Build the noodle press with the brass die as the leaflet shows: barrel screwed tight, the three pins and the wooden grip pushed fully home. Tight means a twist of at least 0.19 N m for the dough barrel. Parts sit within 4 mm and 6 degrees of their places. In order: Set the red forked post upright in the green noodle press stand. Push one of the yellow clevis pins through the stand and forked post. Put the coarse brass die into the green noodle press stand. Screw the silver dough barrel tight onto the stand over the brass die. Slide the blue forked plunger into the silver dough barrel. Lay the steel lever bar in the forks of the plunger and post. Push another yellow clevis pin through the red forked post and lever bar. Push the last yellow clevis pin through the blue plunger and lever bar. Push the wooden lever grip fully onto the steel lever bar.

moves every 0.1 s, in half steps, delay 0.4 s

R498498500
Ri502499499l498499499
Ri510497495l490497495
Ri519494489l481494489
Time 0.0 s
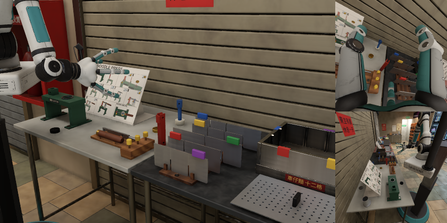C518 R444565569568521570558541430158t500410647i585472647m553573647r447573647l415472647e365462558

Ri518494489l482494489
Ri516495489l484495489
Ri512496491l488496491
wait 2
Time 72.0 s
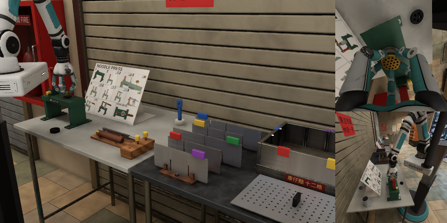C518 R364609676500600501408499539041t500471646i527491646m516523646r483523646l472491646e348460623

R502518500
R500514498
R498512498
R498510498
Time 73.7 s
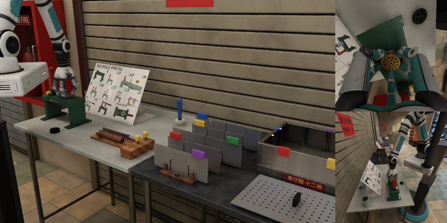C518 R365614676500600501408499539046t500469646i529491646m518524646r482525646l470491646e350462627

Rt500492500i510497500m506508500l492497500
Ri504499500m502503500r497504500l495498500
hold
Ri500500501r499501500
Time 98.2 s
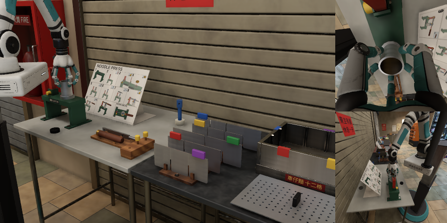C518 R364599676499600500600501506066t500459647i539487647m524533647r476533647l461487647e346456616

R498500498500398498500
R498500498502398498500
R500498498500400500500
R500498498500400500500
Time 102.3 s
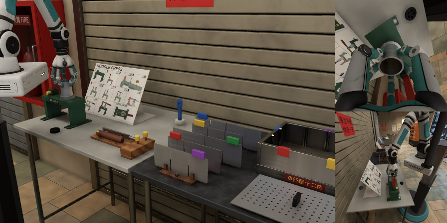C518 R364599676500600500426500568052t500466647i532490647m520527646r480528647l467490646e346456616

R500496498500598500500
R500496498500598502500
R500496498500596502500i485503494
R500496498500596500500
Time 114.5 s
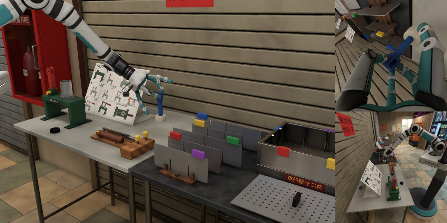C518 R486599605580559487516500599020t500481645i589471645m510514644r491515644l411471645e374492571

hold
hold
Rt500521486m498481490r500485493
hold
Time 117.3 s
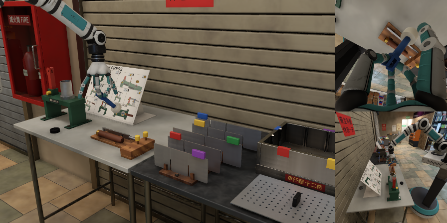C518 R413598628492599492543496410020t500481645i589471645m510514645r490514644l411471645e357481571

R422448570512552536500
R424442571512548536500
R426436569512546538500
R428430567509544542500t501522486m499481490r496486495
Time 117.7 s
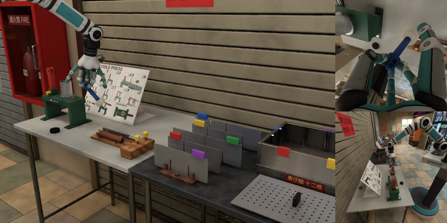C518 R396591643471595509505511401020t500481645i589471645m510514645r490514644l411471645e354479572

R434426566507540544500
R439424563507536544500
R444428558507534544500
R451440549506528539500
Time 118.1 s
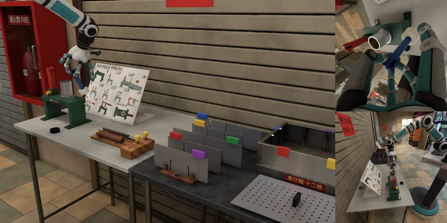C518 R379577659451582530466514407020t500481645i589471645m510514645r490514644l411471645e351477572

R469476529504516525500
R489510508502506511500
R498516500
hold
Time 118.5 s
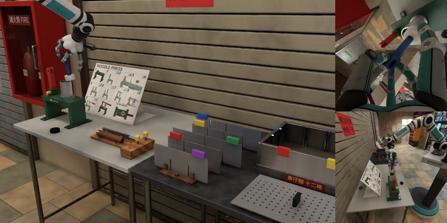C518 R366561674438562547441502419020t500481645i589471645m510514645r489514644l411471645e349476572

hold
R497498495
hold
hold
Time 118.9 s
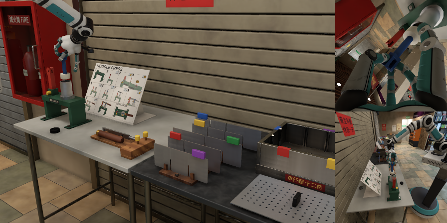C518 R365563675436559549439500421020t500481645i589471645m510514645r489514644l411471645e349477574

R496506497498498500500
R497516495496496501500
R496520497496498501500
R498520498
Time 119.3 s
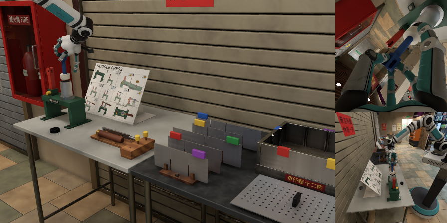C518 R365564675436559549439500421020t500481645i589471645m510514645r489514644l411471645e349477574

R498522498
R499526496
R498538498
R498546498
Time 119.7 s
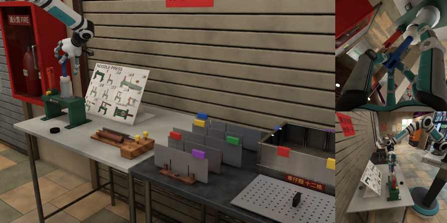C518 R365568675435560547440497420020t500481645i589471645m510514645r489514644l411471645e351480576

R496546497
R497540495
R498530498t501522485m500481491
R498520498
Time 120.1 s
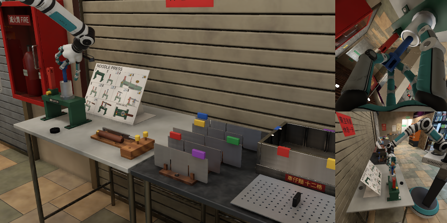C518 R365579675435560547440497420020t500481645i589471645m510514645r489514644l411471645e353484578

R498508498
hold
hold
R496498497t501517489m496488493r502492496
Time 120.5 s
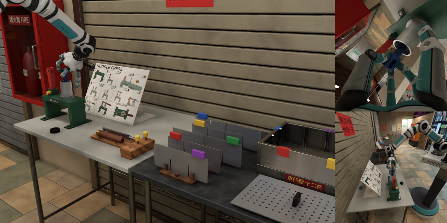C518 R365585675435560547440497420020t500481644i589471645m510514645r489514644l411471645e354487580

Rt500506497m500495498r499496499
Rt500499500m501500500r499500500
Rm501500500r499500500
Rm501500500r499500500
Rt500500499m501500500r499500500
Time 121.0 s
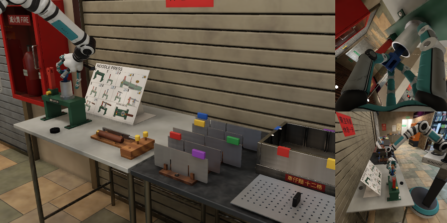C518 R365585675435560547440497420021t500480645i589471645m510515645r489515645l411471645e354488580

Rt500498500m503502500r497502500
Rt500494500i508498496m506506500r495505500l492497496
Rt500492501i515495491m507508501r495507501l487496492
Rt500495501i516495490m504506501l485495491
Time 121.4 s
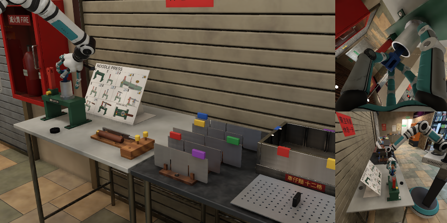C518 R365585675435560547440497420024t500479645i589471645m511516645r489516645l411471645e354488580

R501496496t500498501i515495490m502503501l487496491
R508488489t500500501l488496491
R519478483i507498494
R533470473502498498500r500500501l495498495
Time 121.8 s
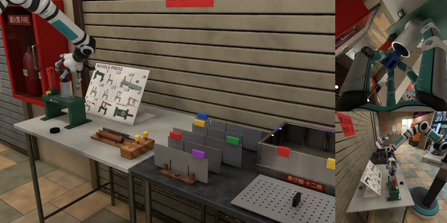C518 R365585675435560547440497420040t500471646i601467638m517523646r484522646l400467639e354488580

R544470465503492492500
R550490457512480478500l498500498
R552520456520468465500l496499496
R554544454526454454500l496499496
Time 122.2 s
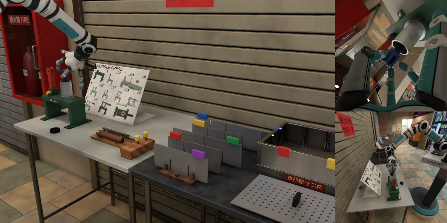C518 R371581671435560547441499419042t500471647i612464630m517523646r483523646l389464631e356486578

R554558454529444448500
R554562454529440448500l496499496
R553560452527438448500l496499496
R553554450525434449500
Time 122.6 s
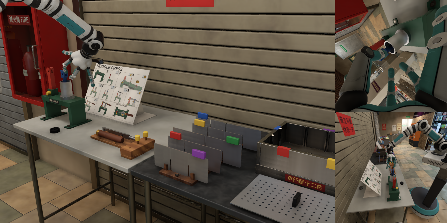C518 R382585662441569541464522410042t500471647i612464629m517523646r483523647l390464632e359486575

R555550448522430453500
R555550450519428457500
R555548450517428458500
R557544451515426460500
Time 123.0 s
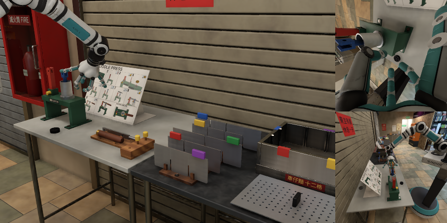C518 R396601650455584530530546416042t500471647i612464629m517523646r483523647l390464632e363489574

R555542448512424463500
R555538450510422465500
R555536450507420467500
R553534452505420470500
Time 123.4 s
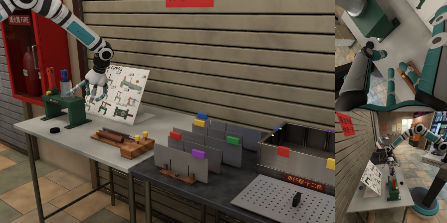C518 R410612639468593519581537455042t500471647i612464629m517523646r483523647l390464632e367493573

R552530454505420472500
R554528454502418474500
R552530454498418475500
R548532457495424479500
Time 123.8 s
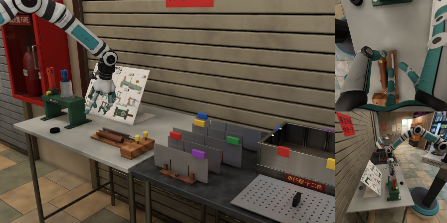C518 R421620629481598510598519506042t500471647i612464629m517523646r483523647l390465632e370496572

R540532464495432483500
R526530476496454487500
R512526488499478494500
R503516494500492498500
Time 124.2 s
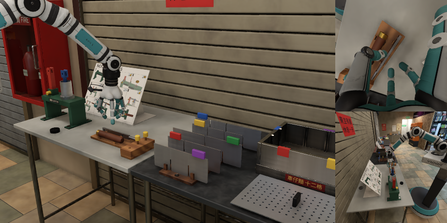C518 R435629618496600501574502567042t500471647i612464629m517523646r483523647l390465632e373500570

R501504496500498498500
hold
hold
R496496499500500500500
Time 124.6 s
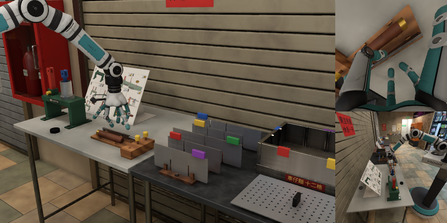C518 R438634616499600500562500579042t500471647i612464629m517523646r483523647l390465632e375504570

hold
hold
R498498498
R498506498t500503500m498498500r502497500l497499497
R498520500t500505500m497497500r503496500
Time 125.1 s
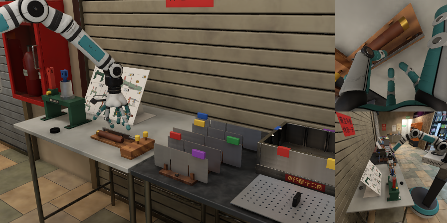C518 R438634616500600500561500579042t500471647i612464629m517523646r483523647l390465632e375504571

R498532500t500505500m497497500r503495500
R496536499500498500500t500505500m498496500r503496500
R498532498m498496500
R498528498t500502499m499498500r502497499l498499498
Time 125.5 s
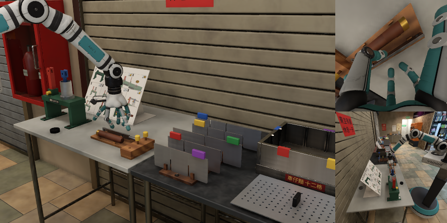C518 R438637616500600500562500579036t500475647i612464629m515522646r485521647l390464632e376505571

R498520498t500508496i496501503m496494497r505493496l500499500
Rt500501500i501500500m499499500r501500500l498499498
Rt500503499i500500501m498498499r502498499
Rt500504498i497501503m497496498r503496498l501501501
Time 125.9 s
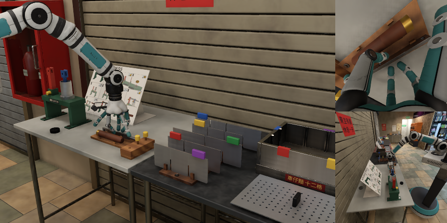C518 R438644616500600500561500579028t500479646i612464629m513518646r487517647l390464631e377511572

Rt500497501i500500499m500501501r498502501l498499498
Rt500499502m500500501r500500501l498499498
Rt500499503m500499502r500499502l497499497
Rt500503501m498498501
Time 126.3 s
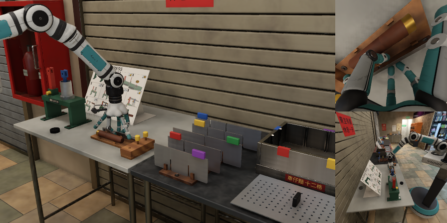C518 R438645616500600500561500579017t500484644i610465632m510514645r491513645l390464632e377512572

Rt500504500m498497500r502497500
Rt500505500m497496500r503496500
Rt500505500m497496500r503496500
Rt500505500m497496500r503496500
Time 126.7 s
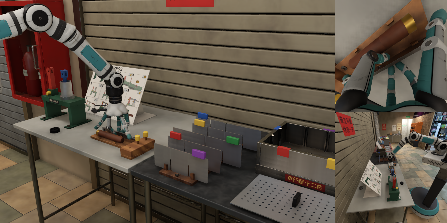C518 R438645616500600500561500579018t500483647i608465633m511514647r490513647l389464631e377512572

Rt500505500m497496500r501500500
Rt500500499m497495500
Rt500505497i504499496m497496497r504494497
Rt500515490i502499499m492489491r509486491l501500500
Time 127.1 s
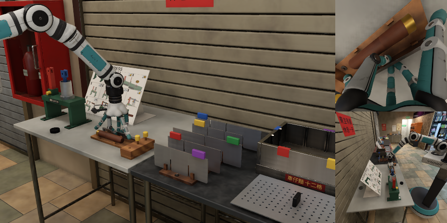C518 R438645616500600500561500579009t500488647i608465633m508511647r493510647l390464631e377512572

Rt500523484i499500501m488483485r514481486l504501503
R498490498t500524482i496501504m487482484r514482484l506502505
R498476498i494502505r513482485l505502504
R494460499t500523483i494502505m488483485l503501502
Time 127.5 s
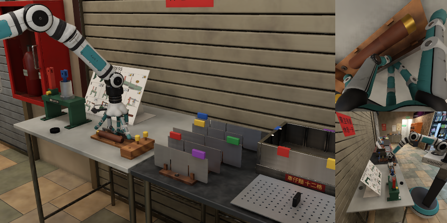C518 R438645616500600500561500579006t500489646i608465633m506509647r493509647l390464632e377512572

R489448502i494502505m488483486
R474440508i496501503
R455438515l498500499
R433436523
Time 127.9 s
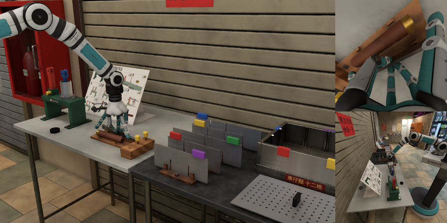C518 R437641616500600500561500579004t500490646i604466637m506508646r494508646l400467640e377509572

R418434533
R411432538
R408432540
R410432542
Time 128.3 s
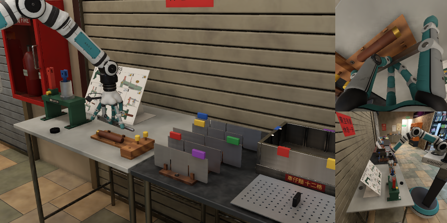C518 R426626621500600500561500579004t500490646i600467640m506508646r494508646l401468641e369496572

R412432544
R413430547
R415430549
R417432551
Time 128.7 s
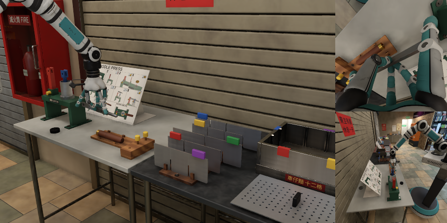C518 R408614629500600500561500579004t500490646i600467640m506508646r494508646l400468640e356483574

R418432553t500523484r512481485
R420430556
R422430558
R425432563
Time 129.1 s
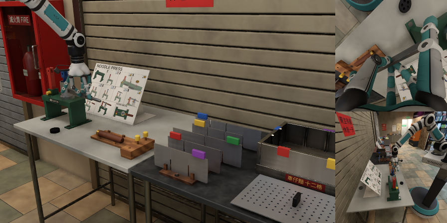C518 R387597642500600500561500579004t500490646i600467640m506508646r494508646l400468640e344474574

R430434568
R439434575
R450436585500502500500
R459446587
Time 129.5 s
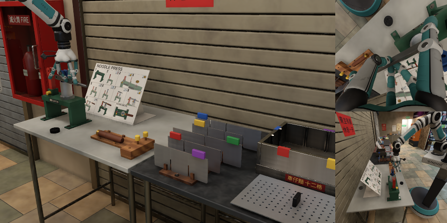C518 R372585655500600500561500579004t500490646i600467640m506508646r494508646l400468640e334470575

R468464582
R478486559
R490508525m489482486
R498516502
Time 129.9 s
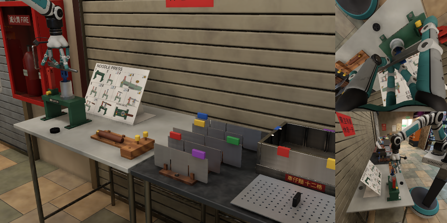C518 R360571676500600499562500579004t500490646i600467640m506508646r494508646l400468640e329475582

R501508496
hold
hold
R500508498496498497500
